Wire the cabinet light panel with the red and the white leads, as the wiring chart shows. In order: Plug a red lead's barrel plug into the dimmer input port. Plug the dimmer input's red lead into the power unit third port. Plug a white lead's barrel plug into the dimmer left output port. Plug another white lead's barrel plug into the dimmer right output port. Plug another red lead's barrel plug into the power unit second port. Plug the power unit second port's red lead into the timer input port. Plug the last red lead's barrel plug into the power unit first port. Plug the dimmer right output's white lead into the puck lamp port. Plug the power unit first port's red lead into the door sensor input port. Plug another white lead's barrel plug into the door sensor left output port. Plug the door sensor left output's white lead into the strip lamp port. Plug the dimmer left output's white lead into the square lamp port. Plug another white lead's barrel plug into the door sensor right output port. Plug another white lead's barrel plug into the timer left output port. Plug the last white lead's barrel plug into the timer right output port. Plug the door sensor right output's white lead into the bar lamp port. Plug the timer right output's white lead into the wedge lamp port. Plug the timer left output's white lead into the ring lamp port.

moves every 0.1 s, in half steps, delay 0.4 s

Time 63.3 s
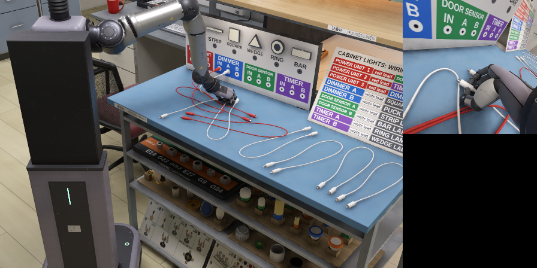C531 R527732701508589545599500483001t514528589i516547591m505536558r492534552e485623669

R505436555506526451500
R496448558505532444500
R490468560499542460500t503510495i498490494m500501499r500501499
R489482562494550484500t504512494i500488492e469528558
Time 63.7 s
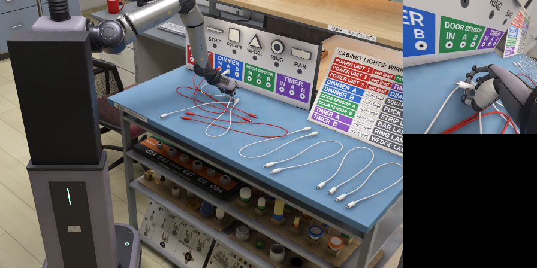C531 R530723706513588545598496480000t513528590i521546591m505536555r492534550e482618672

R489496556495550513500t503509496i499491495m500501499
R491506546497542530500r499501499
R497514538500534533500t503511495i501488493
R501518534503526527500t503513493i501486491
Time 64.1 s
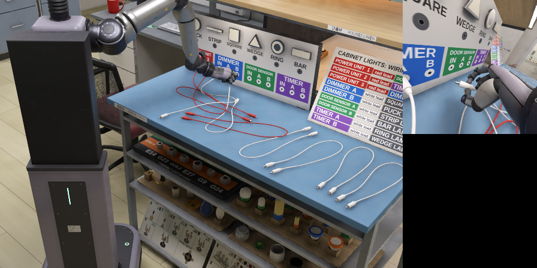C531 R531715715544580541588471462001t513528590i519546591m505537554r492534548e475618684

R506516527502516517500t503512494i501487491r500501499
R505512520t503513493i503486490
R504506510t502512494i502487491
R501502504t502509496i502490494
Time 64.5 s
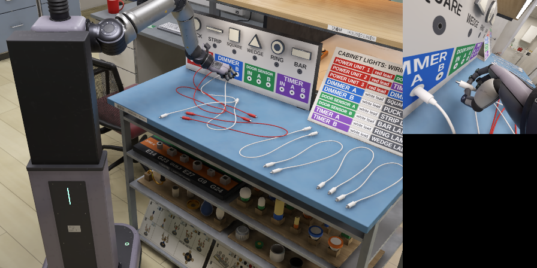C531 R530716723541586529579481442002t513528590i516547592m505538553r491535547e473621688

Rt502509496
hold
Rt502509496
hold
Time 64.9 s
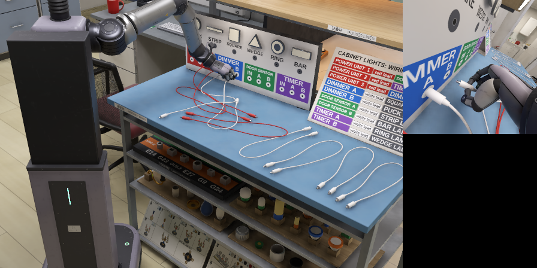C531 R531719726538588528577486438001t512528589i516546591m505538553r491536546e474625688

hold
R509500510504510496500
R520502519509518492500
R523504522509516492500
R518502519t501509496
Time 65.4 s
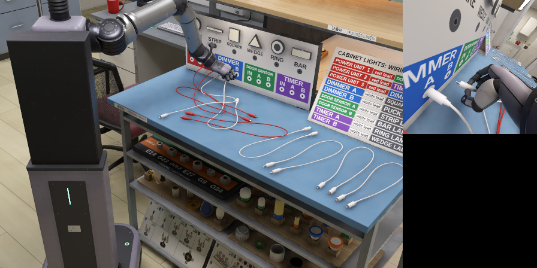C531 R531719726538588528577486438002t512528590i516546591m505538553r491536546e474625689

R511500515504502496500
R507496510
R501494510504498496500
R498492510504498496500
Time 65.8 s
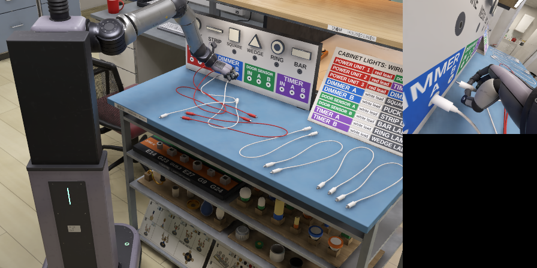C531 R534719728543586528573486433002t512528590i516546591m505538553r491536546e473629690

R497492508504498496500t502510496i502489493
Rt503512495i503487491
Rt503514494i503485490
Rt507517491i503484489
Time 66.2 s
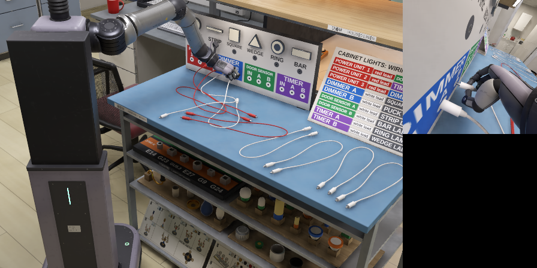C531 R536720731544585529572486432002t510528589i516546591m505538553r491536546e473631691

Rt508519490i504482488
Rt508521488i504481486
R494496500
R488496492i505480485
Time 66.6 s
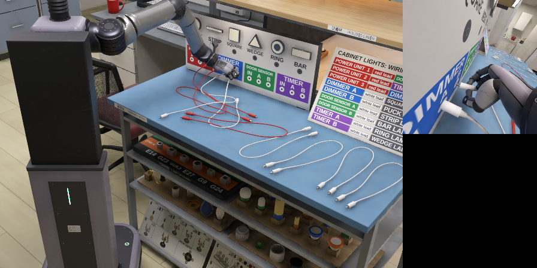C531 R536719731546583531572486432001t509528589i516546591m505538553r491536546e473630692

R484498485t508521487
R482498481t507517491i503483489
R485498481t507513493i503487492m500501499
Rt506510495i502490494
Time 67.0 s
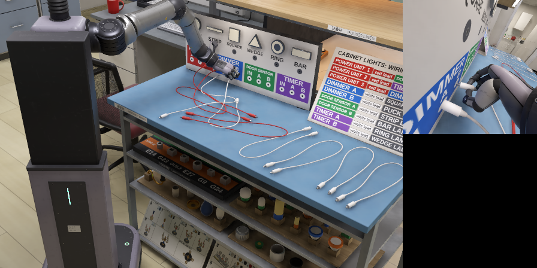C531 R536719731546583531572486432000t509529590i516546591m505538553r491536546e473630692

R493498493
hold
hold
hold
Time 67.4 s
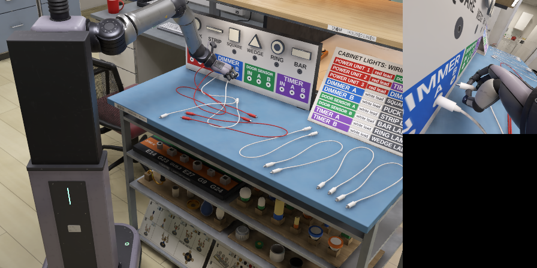C531 R533719729545583531572486432000t510529590i516546592m505538553r491536546e473628691

R506500500499506501500
R513502505497510500500
R515502508497510500500
R512500510
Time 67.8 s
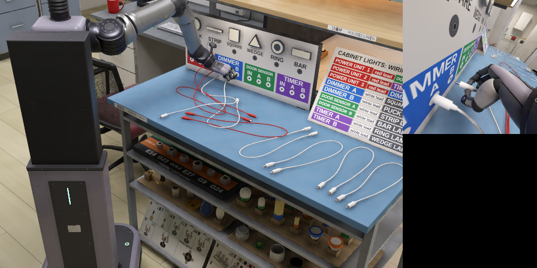C531 R533719728545583531572486432002t512527590i516546592m505538552r491536546e473627691

R508498512501500499500
R507498510
R502496511503496497500
R498494510503496497500t502512495m500499501
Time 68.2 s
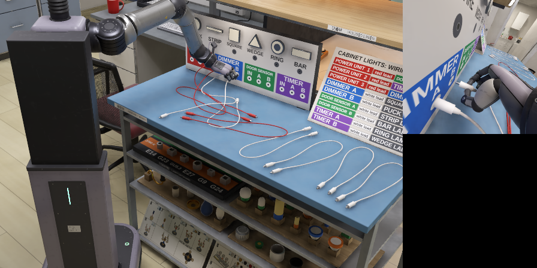C531 R534719729547584528569485429002t512527590i516546592m505538552r491536546e473630691

R497494508503496497500t503513495i503488493
Rt503515493i503486491
Rt504516492i503484490
Rt505518490i504482487
